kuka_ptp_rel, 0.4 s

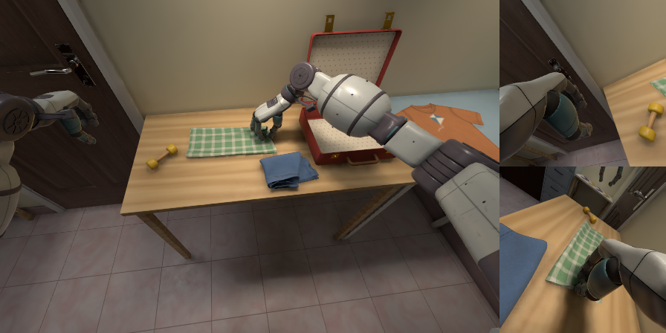R joints 82 36 -57 80 92 -72 -58, 772 -130 21, 0 1 -100, 3 100 1, 11, tips 22 42 154, 30 72 155, 6 73 155. L joints 41 47 -1 124 30 -84 34, 685 405 185, 20 4 -98, -96 -18 -21, 41, tips 22 -27 153, 29 -88 155, 6 -88 155. Torso joints 435. Base. Head -6 54. Camera 209 -7 599, 59 -6 -81, -10 -99 0

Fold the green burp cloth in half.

R: PTP_REL {A1 0.08, A2 -0.23, A3 -0.06, A4 0.04, A5 -0.18, A6 0.02, A7 0.30}
R: GRIP(0.3)
R: SET_thumb({thumb_x 0.0, thumb_y 6.6, thumb_z 0.2})
R: SET_index({index_x 0.0, index_y 0.6, index_z -0.6})
R: SET_middle({middle_x 0.0, middle_y -6.3, middle_z 0.1})
L: PTP_REL {A1 -0.22, A2 0.03, A3 0.14, A4 0.02, A5 0.04, A6 0.13, A7 -0.02}
L: GRIP(41.0)
